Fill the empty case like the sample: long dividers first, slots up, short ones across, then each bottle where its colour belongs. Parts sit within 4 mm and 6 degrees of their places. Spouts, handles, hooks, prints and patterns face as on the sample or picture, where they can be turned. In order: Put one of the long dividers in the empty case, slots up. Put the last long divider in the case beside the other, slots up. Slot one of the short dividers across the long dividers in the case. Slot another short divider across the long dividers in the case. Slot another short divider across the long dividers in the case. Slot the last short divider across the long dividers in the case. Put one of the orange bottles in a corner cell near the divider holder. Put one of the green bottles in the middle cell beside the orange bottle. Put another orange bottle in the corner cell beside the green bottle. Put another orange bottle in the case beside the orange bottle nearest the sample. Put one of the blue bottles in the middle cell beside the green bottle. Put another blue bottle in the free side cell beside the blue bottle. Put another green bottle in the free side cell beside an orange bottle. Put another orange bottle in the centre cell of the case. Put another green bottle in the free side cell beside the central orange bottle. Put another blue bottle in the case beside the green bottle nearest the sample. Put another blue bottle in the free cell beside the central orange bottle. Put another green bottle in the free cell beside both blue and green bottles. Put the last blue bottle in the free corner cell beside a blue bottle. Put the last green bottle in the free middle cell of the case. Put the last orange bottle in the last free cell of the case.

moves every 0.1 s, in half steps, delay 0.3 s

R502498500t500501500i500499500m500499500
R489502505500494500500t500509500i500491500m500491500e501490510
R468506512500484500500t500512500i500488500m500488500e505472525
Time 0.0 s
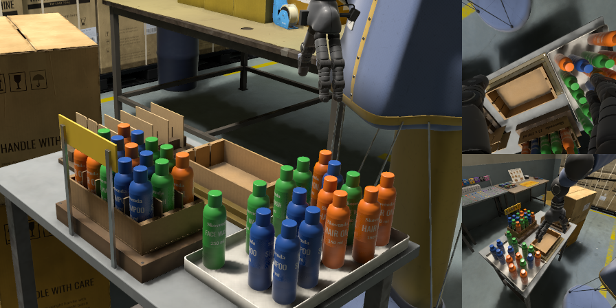C524 R550601586501600500525499403152t500408677i515590678m485590678e504494684

R452508517500478500500t500511499i500489499m500489499e500470534
R446508518500476500500t500508499i500490499m500490499e490486533
R448510518500476500500t500506500i500489500m500489500e482498530
R446510518500476500500t500506500i500488500m500488500e481500528
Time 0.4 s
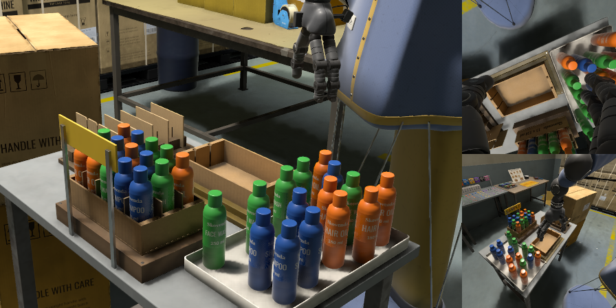C524 R545602587501600500532500405138t500419677i515580679m485580679e505492686

R448510518500476500500t500506500i500488500m500488500e483498526
R448510518500476502500t500507500i500488500m500488500
R448510518500476502500t500508500i500488500m500488500
R448510518500476500500t500509500i500488500m500488500e477510524
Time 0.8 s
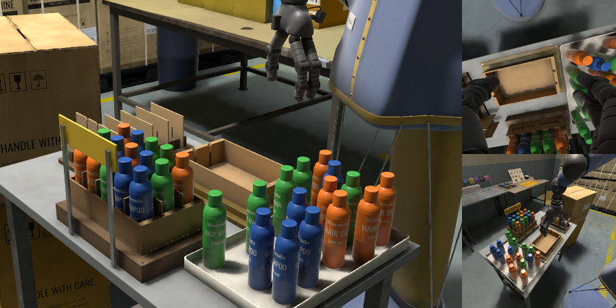C524 R533604590501600500549499413116t500427677i515566678m485566678e503489693

R448510516500476500500t500509500i500488500m500488500e473516523
R448510516500476502500t500509500i500488500m500488500
R450510516500476502500t500509500i500488500m500488500
R450510516500476500500t500510500i500488500m500488500
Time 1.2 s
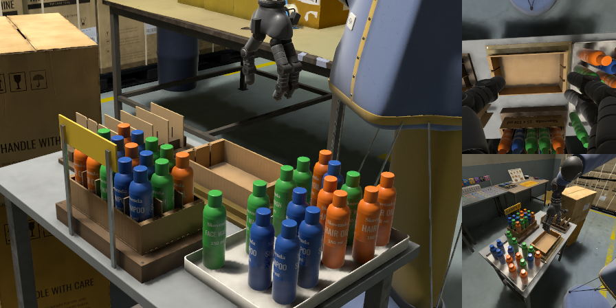C524 R522607594501600500563499423092t500437677i515552678m485552678e499490698

R448510516500476500500t500510500i500488500m500488500
R446512518500476502500t500512500i500488500m500488500
R448510518500476502500t500512500i500488500m500488500
R448510516500476500500t500512500i500488500m500488500e494498515
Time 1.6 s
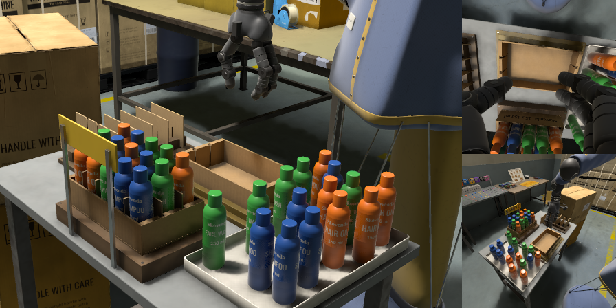C524 R510610597501600500576499435066t500448677i515537678m485537678e495491702

R448510516500474500500t500512500i500489500m500489500
R448510516500474502500t500512500i500495500m500495500
R448510516500476502500t500513500i500496500m500496500
R448510516500476502500t500513500
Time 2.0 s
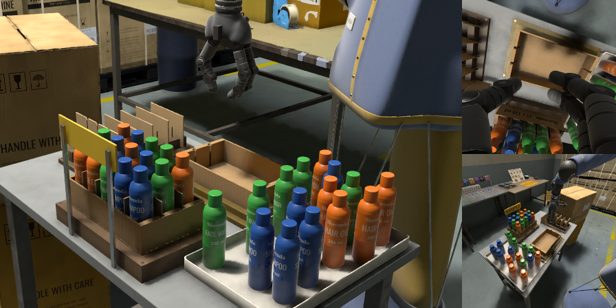C524 R499612601501600500587499450038t500463677i515523678m485523678e494491706

R448510516500476500500t500503499i500495499m500495499
R448510516500476500500t500511495i500489496m500489496
R448510514500476502500t500504499i500497499m500497499e497500506
R448510516500476502500t500512497i500494498m500494498e500498504
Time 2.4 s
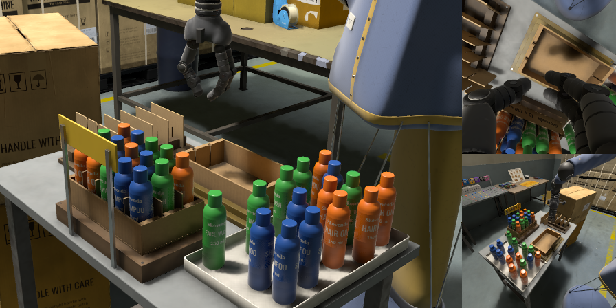C524 R487615604501600500594499467017t500478677i515518678m485518678e492491709

R448508516500476502500t500498502i500506502m500506502
R448510516500476500500t500497502
R448510516500476500500
R448512516500476502500
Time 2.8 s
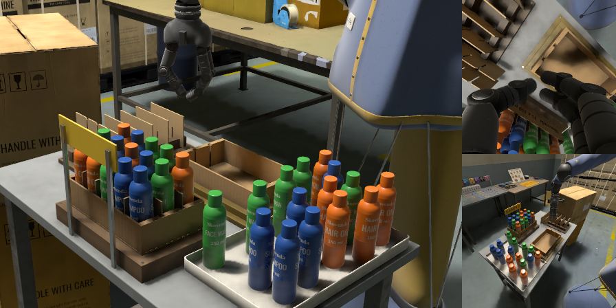C524 R475618607501600499599499484002t500487674i515511676m485511676e491490711

R448510514500476502500
R450510516500476502500
R448510516500474502500
R448510516500474500500e499506492
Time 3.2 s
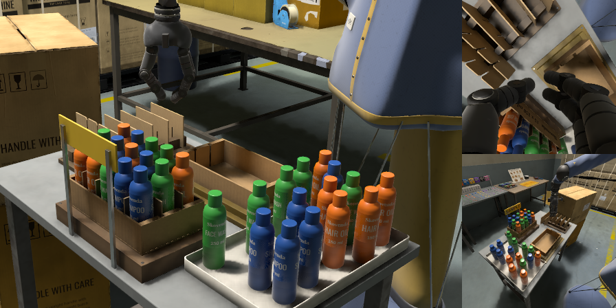C524 R463620611501600499600499502012t500482676i515517678m485517678e490491713

R448510516502476500500
R448508514500476502500
R450510514500476502500e486518496
R448510516500476502500e478530501
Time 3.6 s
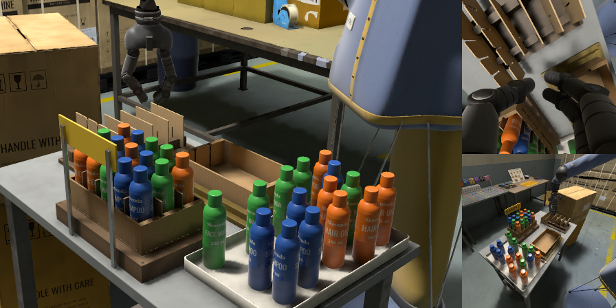C524 R452623614501600499598499521012t500482676i515517678m485517678e490492713

R448510516500476502500e471538503
R448510514500476502500e471540505
R448510514500476500500e471540503
R450512514500474500500e474542501
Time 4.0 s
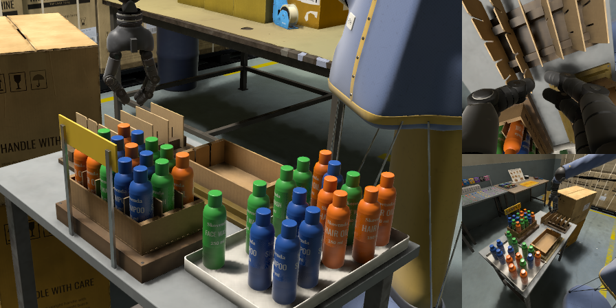C524 R440626618501600500593500538012t500482676i515517678m485517678e488495712

R450516516500474502500e474542499
R452520515502472502500e474546497
R463528510502474502500e472550495
R477536505500476502500e477546493
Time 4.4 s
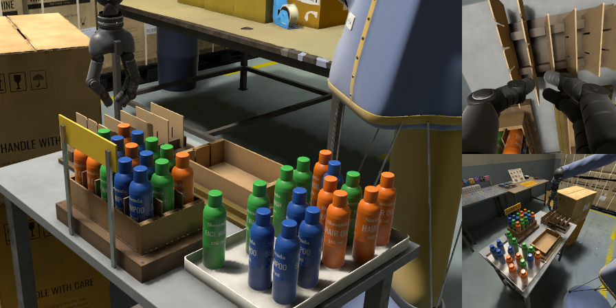C524 R429629621501600499584500554012t500482676i515517678m485517678e482502714

R490530503500482500500
hold
R502498498500498502500
hold
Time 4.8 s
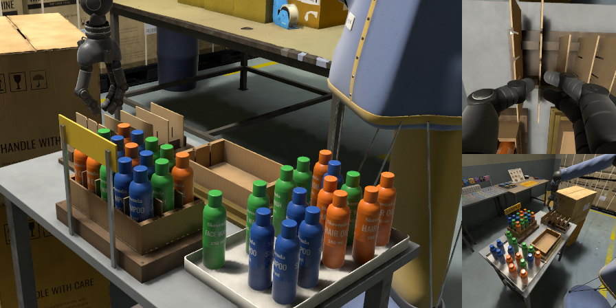C524 R421635623501600500572500569012t500482676i515517678m485517678e477511715

hold
hold
hold
R504498498
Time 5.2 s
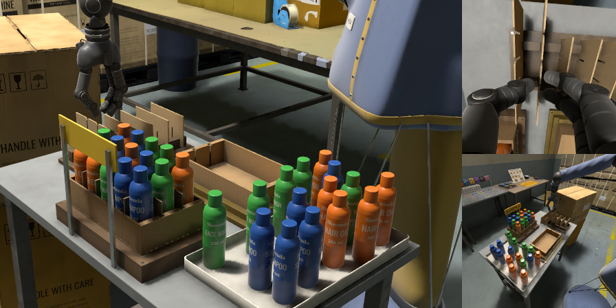C524 R421636623500600499571500570012t500482676i515517678m485517678e477511715

hold
R504496498
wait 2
R502500498
R502516502
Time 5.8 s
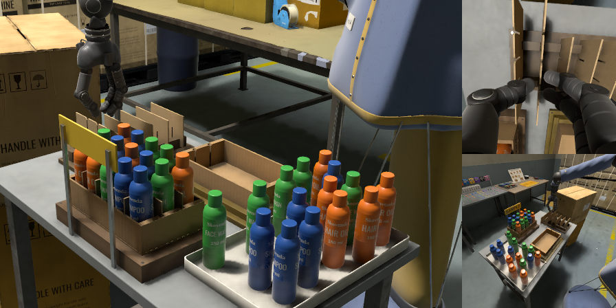C524 R421636623500600499571500570012t500482676i515517678m485517678e477511715

R504534504
R504544504e478544501
R502540502e473554505
R502538502
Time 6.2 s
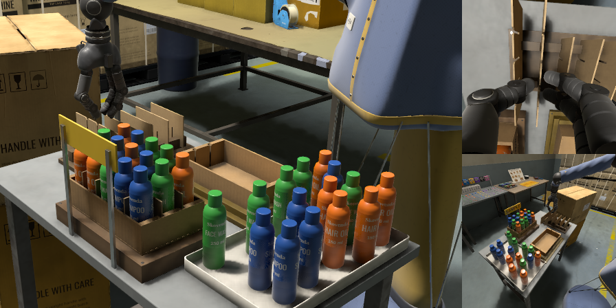C524 R421639624500600499571500570012t500482676i515517678m485517678e476512715

R502530500
R504516498
hold
hold
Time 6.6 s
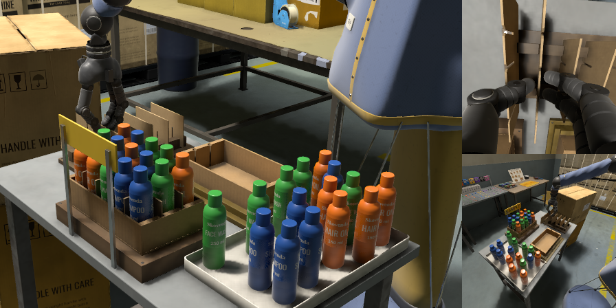C524 R421648624500600499571500570012t500482676i515517678m485517678e472520716

hold
R502498498t500503500i500497500m500497500
Rt500504500i500496500m500496500
Rt500504500i500496500m500496500
Rt500504500i500496500m500496500
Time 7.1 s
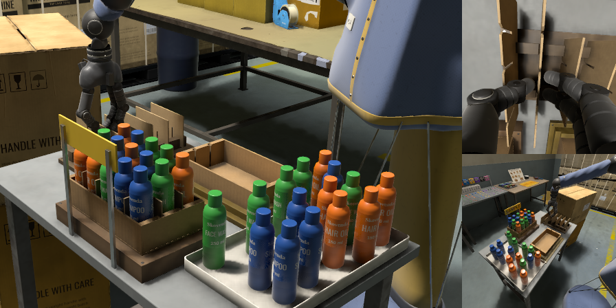C524 R421649624500600499571500570012t500482676i515517678m485517678e471521716

Rt500504500i500496500m500496500
Rt500504500i500495500m500495500
R502492498t500499500i500495500m500495500
R502466498t500504498i500497499m500497499
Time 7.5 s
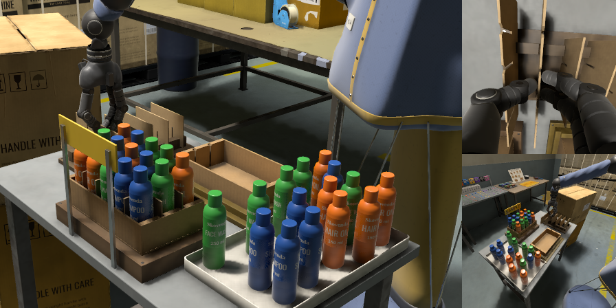C524 R421649624500600499571500570004t500487676i515513678m485513678e471522716

R502434498t500510496i500494497m500494497
R502406498t500515493i500492495m500492495
R506394497m500492496
R526402487502502498500t500513494i500490496m500490496
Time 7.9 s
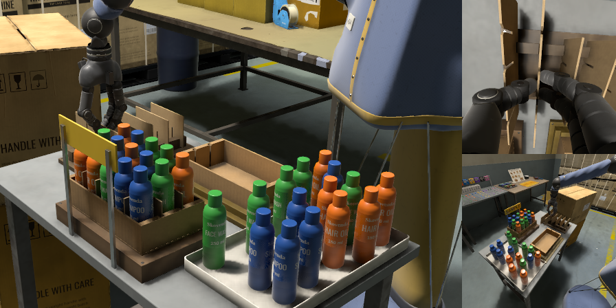C524 R421647624500600499571500570000t500487677i515510679m485509679e472520716

R551424476
R577458461
R596482455502500500500
R604496452504500500500e518488468
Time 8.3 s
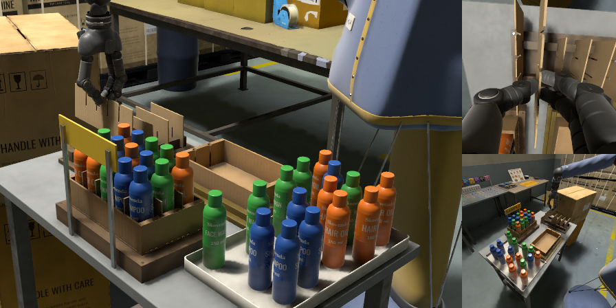C524 R423627623500600499572500570000t500490676i515510677m485510678e477509717

R604498452e518490462
R606498450502500498500e517494462
R604498452502500498500
R604498452
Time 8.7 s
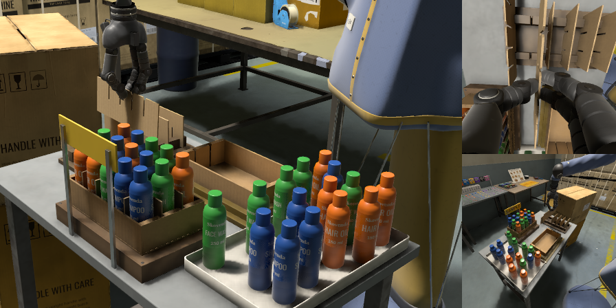C524 R441621615500600501572499570000t500489676i515510678m485510678e481504714

R604500452502498498500
R602498451502500498500
R604498452504500498500
R604498452
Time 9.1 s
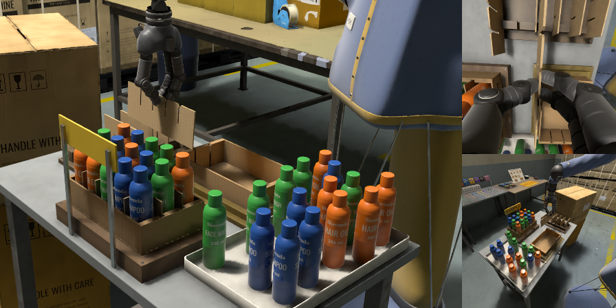C524 R463621605500600503572498570000t500489676i515510678m485510678e485502707

R604500450
R598506455502500500500e528506447
R587518460e526512447
R562532473e511522459
